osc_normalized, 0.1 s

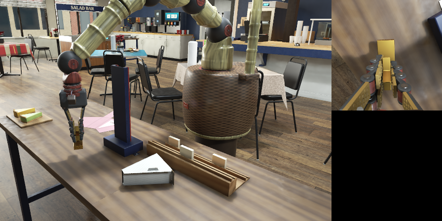R 754 200 99, 0 0 -100, -100 4 0, 11. Base. Camera 760 1163 511, -34 -88 -32, -94 35 1

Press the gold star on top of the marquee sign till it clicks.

[-0.017, -0.004, 0.145, 0.000, -0.008, 0.038, 0.99, 0.000, 0.000, 0.000]
